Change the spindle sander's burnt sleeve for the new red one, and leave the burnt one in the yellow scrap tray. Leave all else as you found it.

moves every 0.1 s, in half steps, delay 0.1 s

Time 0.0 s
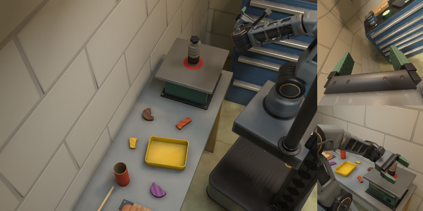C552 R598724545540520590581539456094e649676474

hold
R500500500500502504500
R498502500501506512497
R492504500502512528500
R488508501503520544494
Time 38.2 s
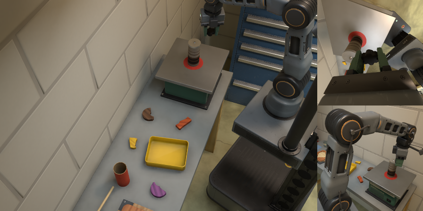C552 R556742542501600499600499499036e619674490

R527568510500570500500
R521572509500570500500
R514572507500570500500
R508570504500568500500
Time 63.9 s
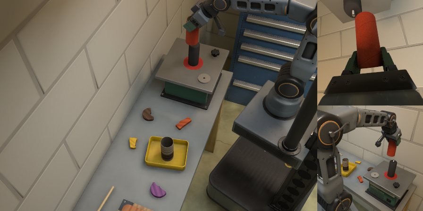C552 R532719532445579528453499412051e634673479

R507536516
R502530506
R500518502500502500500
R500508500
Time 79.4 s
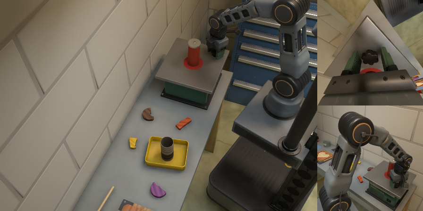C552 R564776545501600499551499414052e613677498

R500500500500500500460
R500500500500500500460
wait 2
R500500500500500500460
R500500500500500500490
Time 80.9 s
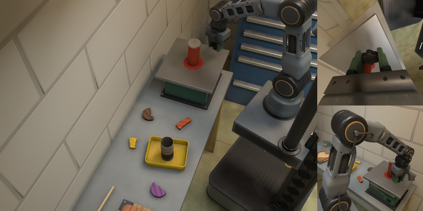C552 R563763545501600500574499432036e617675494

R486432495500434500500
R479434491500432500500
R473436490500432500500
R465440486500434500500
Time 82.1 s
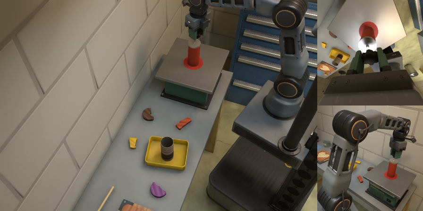C552 R539739535501600500576500565036e611676492

R494518498500490500500
R500510500
R502504500
hold
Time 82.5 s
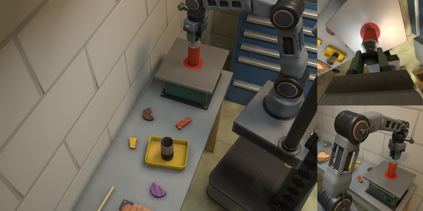C552 R537742535501600500571499570036e609677493

hold
hold
R500504500
R498508500
R498508498
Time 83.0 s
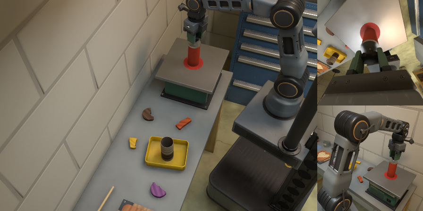C552 R537743535501600500571499570036e609677493

R500506498
R502506500
R500508498
R500500500500500500500
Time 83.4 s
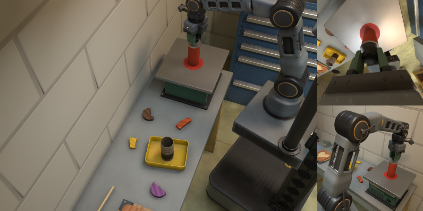C552 R538744535501600501571499570036e609677493

R500500498
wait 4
R500502498498500502500
R500504500498506502500
R500504500498542502500
R500506500498580502500
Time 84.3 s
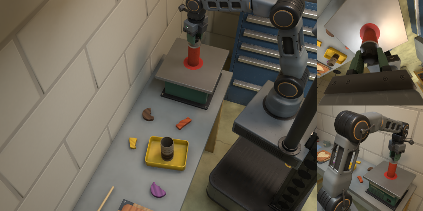C552 R538744535501600500575499566036e609677493

R500506500498598502500
R500506500498602502500
R500506500498602502500
R500506500498600502500
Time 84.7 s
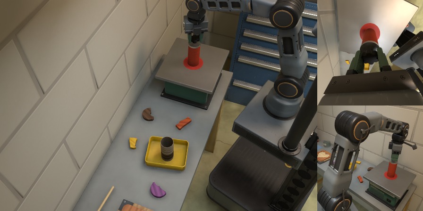C552 R538744535501600500600499499036e609677493

R498506500500602502500
R498506500500602502500
R498506500500602502500
R500506500500600502500
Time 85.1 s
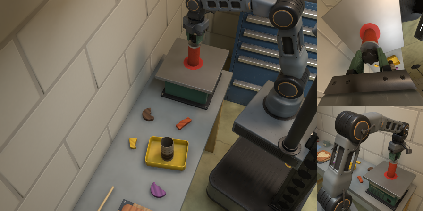C552 R538744535501600499571499430036e608677493

R500506500500600502500
R500506500500602502500
R500506500500602500500
R500506500500602500500
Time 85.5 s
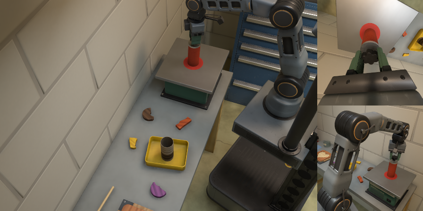C552 R538744535501600499503499400036e609677493

R500506500502600500500
R500506500502602500500
R500506500502602500500
R500506500500602500500
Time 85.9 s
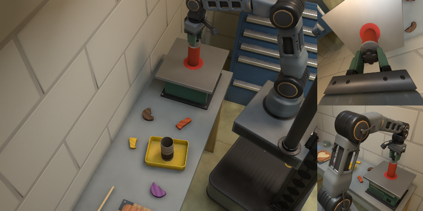C552 R538744535501600499433500426036e609677493

R500506500500600500500
R500506500500600500500
R500506500500602500500
R500506500500602498500
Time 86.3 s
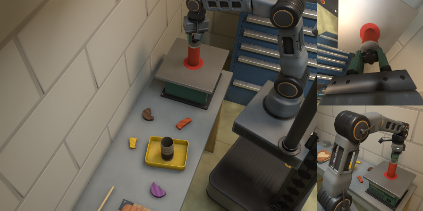C552 R538744535500600499400500494036e609677493

R500504500500600498500
R500502500500600500500
R500502500500602500500
R500500500500602500500
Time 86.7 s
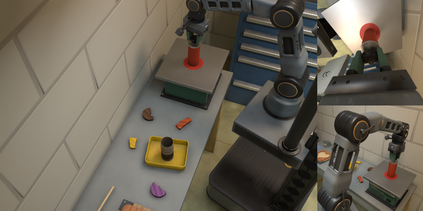C552 R538744535500600500424500565036e609677493

R500500500498600500500
R500498500498600500500
R500498500498600500500
R500496500498592500500
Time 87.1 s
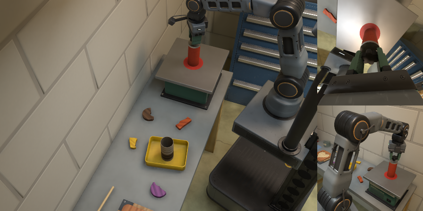C552 R538744535501600500490500600036e609677493

R500496500498558500500
hold
hold
hold
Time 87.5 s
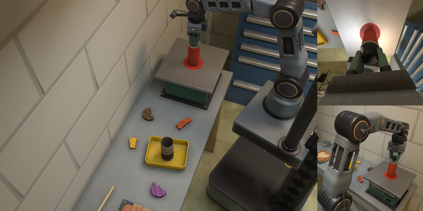C552 R538744535501600500525500597036e609677493

R500500500500500500500
hold
hold
hold
R500500500500500500512
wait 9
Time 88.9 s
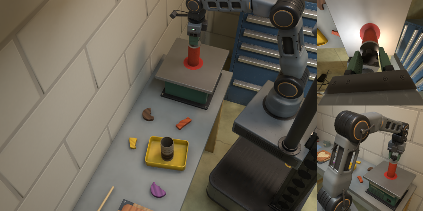C552 R537744535501600500525500597047e609677493

R500500500500484500500
R500498500498442500500
R500498500498408500500
R500498500500396500500
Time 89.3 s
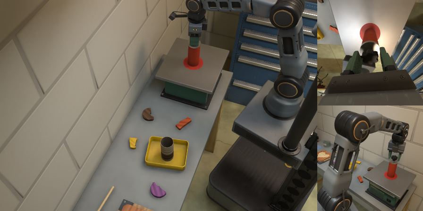C552 R537744535501600500506500600048e609677493

R500500500500394500500
R500500500500396500500
R500500502500394500500
R500500500500394500500
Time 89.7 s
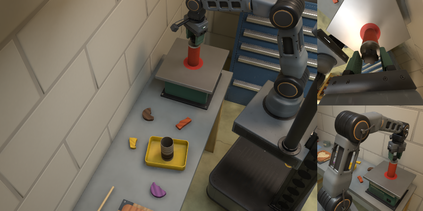C552 R537744535501600499433501574048e609677493

R500500500500394500500
R500502500500396500500
R500502500500396500500
R500500500500394500500
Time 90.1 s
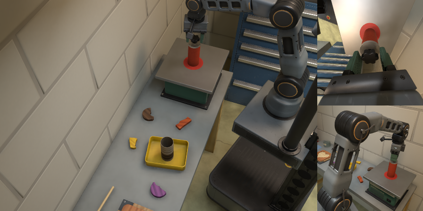C552 R537744535501600500400501503048e609677493

R500500500500394500500
R500500500500396500500
R500500500500394500500
R500500500500394500500
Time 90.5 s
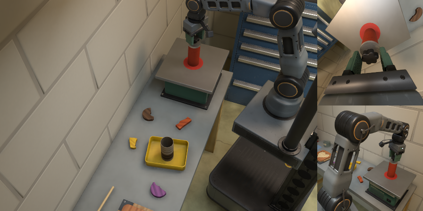C552 R537744535501600500429500430048e609677493

R500502500500394500500
R500502500500396500500
R500500500500394500500
R500500500500396500500
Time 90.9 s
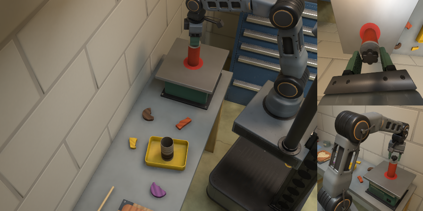C552 R537744535501600499502499400048e609677493

R500500500500394500500
R500500500500394500500
R500500500500396500500
R500500500500396500500
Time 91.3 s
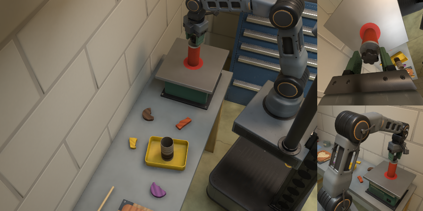C552 R537744535501600499574499432048e609677493

R500502500500396500500
R500502500500394500500
R500500502500412500460
R500500502500452502460
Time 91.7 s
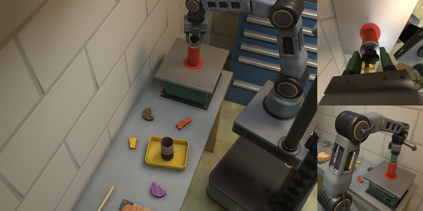C552 R537744535501600499600499506048e608677493

R502500500500486502460
hold
hold
R498500500500502500460
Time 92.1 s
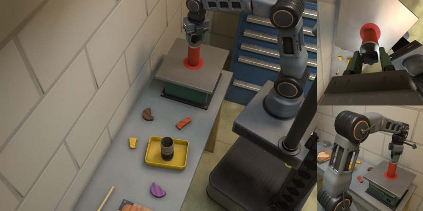C552 R538744535500600499596500527041e609677493

hold
R500500500500500500500
R500500500500516500500
R500500500500558500500
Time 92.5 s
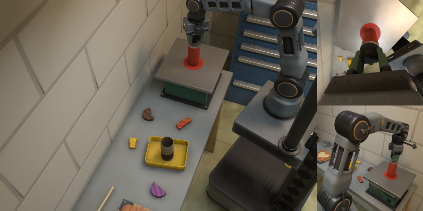C552 R538744535500600499596500527036e609677493

R500500500500592500500
R500500500500606500500
R500500500500606500500
R500500500500604500500
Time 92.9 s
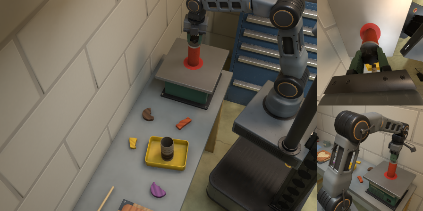C552 R538744535500600500594500467036e609677493

R500500500498606500500
R500500500498608500500
R500500500500606500500
R500500500498606500500
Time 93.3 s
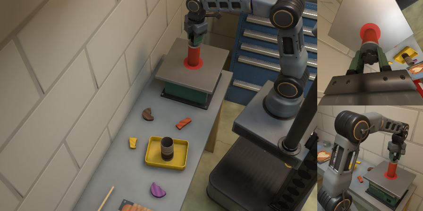C552 R538745535501600500541500409036e609677493

R500500500498606500500
R500500500498606500500
R500500500500606500500
R500500500500606500500
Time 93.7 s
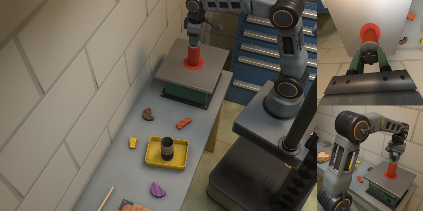C552 R538745535501600500463500407036e609677493

R500500500498606502500
R500500500500606502500
R500500500500606502500
R500500500500608502500
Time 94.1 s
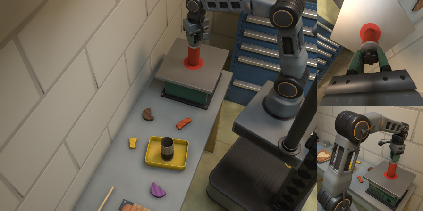C552 R538745535501600500407501463036e609677493

R500500500500606502500
R500500500500606502500
R500500500500606502500
R500500500500606502500
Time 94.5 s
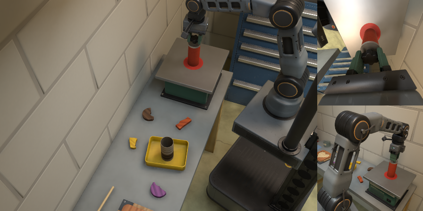C552 R538745535501600499409501542036e609677493

R500500500500606500500
R500500500500606500500
R500500500500606500500
R500500500500606500500
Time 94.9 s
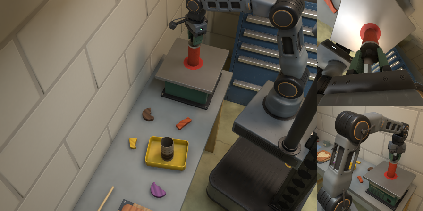C552 R538745535501600499468501595036e609677493

R500500500500588500500
R500500500500548500500
hold
hold
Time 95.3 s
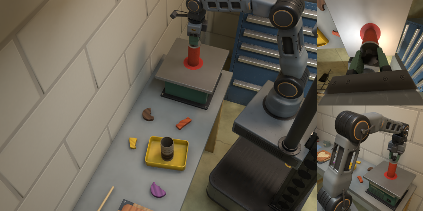C552 R538745535501600499528501596036e609677493

R500500500500500500512
hold
hold
hold
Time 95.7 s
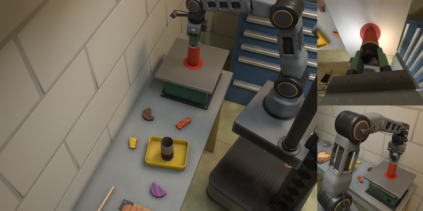C552 R538745535501600499529501596040e609677493

R500500500500496500500
R500500500500464500500
R500500500500422500500
R500500500500400500500
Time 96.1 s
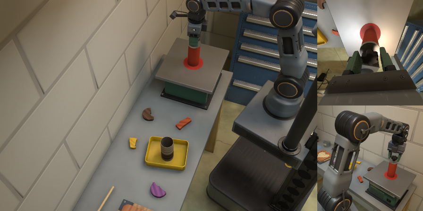C552 R538745535501600499518501598048e609677493

R500500500500396500500
R500500500500396500500
R500500500500394500500
R500500502500394502500
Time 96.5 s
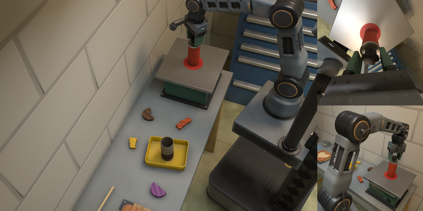C552 R538745535501600499443501582048e609677493

R500500502500394502500
R500498500500396500500
R500500500500394500500
R500500500500396500500
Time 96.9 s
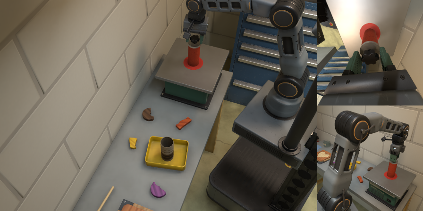C552 R538745535500600499401501516048e609677493

R500500500500396500500
R500500500502394500500
R500500500502394500500
R500500500500396500500
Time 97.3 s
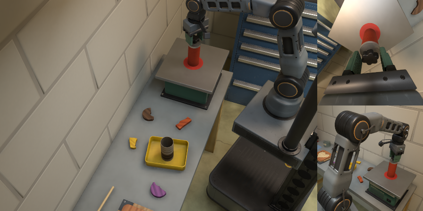C552 R537745535501600500420500440048e609677493

R500500500500396500500
R500500500500394500500
R500500500500394500500
R500500500500396500500
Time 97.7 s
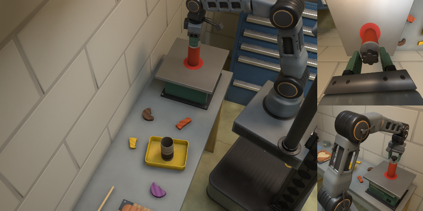C552 R537745535500600500488500401048e609677493

R500500500500394500500
R500500500500394500500
R500500500500394500500
R500500500502394500500
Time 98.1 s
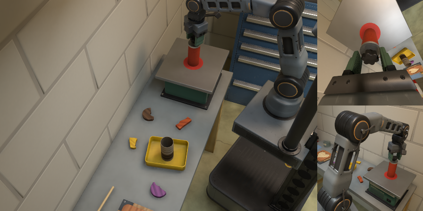C552 R537745535500600499563499422048e609677493

R500500500502394500500
R500500500500396500500
R500500500500400500500
R500500500500432500500
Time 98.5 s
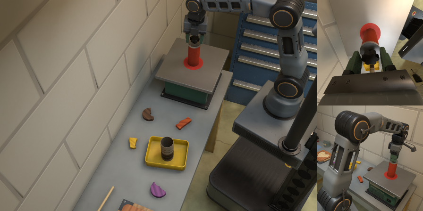C552 R537745535501600500600499492048e609677493

R500498500500472500500
hold
R500500502500500500460
R502500500500502500460
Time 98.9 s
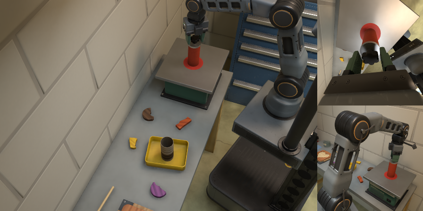C552 R537745535501600500597499523048e609677493

R500500500500502500460
R500500500
R500500500500500500460
R500500500500500500490
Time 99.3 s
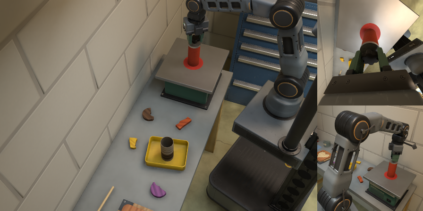C552 R538745535501600500597499523036e609677493

R500500500500502500490
R500500500500536500490
R500500500500578500500
R500500500500600500500
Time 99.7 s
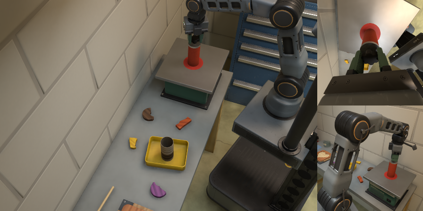C552 R538745535501600500600499503036e609677493

R500500500500606500500
R500500500500604500500
R500500500500606500500
R500500500500606500500
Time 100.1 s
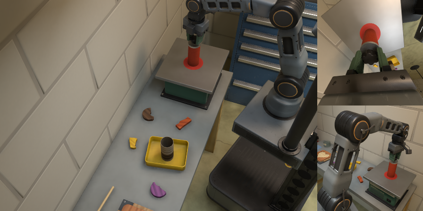C552 R538745535501600500572499431036e609677493

R498500500500606500500
R498500500500606500500
R498500500500606500500
R498500500500606500500
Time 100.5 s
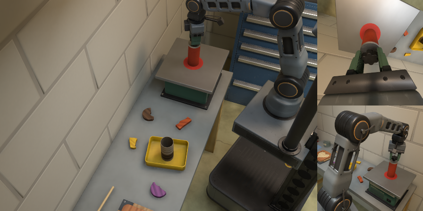C552 R538745535501600500499500400036e609677493

R498500500500604500500
R498500500500606502500
R500500500500606500500
R500500500500606500500
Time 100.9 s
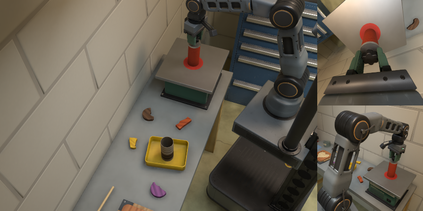C552 R538745535501600499428500431036e609677493

R500500500500606500500
R500500500500606500500
R500500500500606500500
R500500500500604500500
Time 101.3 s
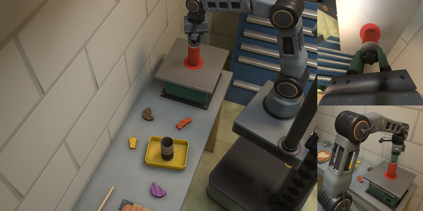C552 R538745535501600499400501505036e609677493

R500500500500604500500
R500500500500606500500
R500500500500606500500
R500500500500606500500
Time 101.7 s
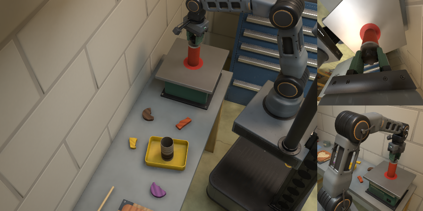C552 R537745535501600499434501575036e609677493

R500500500500606500500
R500500500500604500500
R500500500500602500500
R500500500500570500500
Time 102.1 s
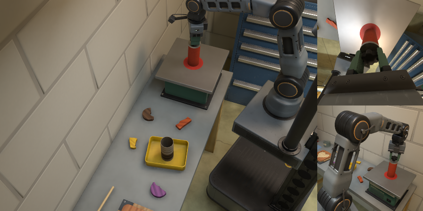C552 R537745535501600499508501600036e609677493

R500500500500528500500
hold
hold
R500500500500500500512
hold
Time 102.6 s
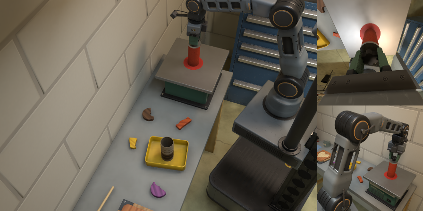C552 R537745535501600499530500595036e609677493

hold
hold
hold
hold
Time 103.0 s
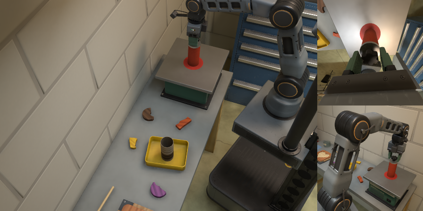C552 R537745535501600499530500595048e609677493

R500500500500496500500
R500500500500464500500
R500500500500422500500
R500500500500400500500
R500500500500396500500
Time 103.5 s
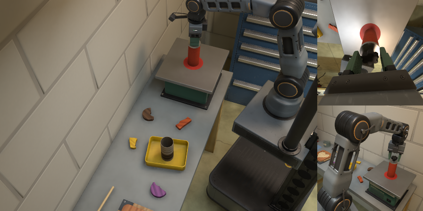C552 R537745535501600499501501600048e609677493

R500500500500394500500
R500500500500394500500
R500500500500394500500
R500500500500394500500
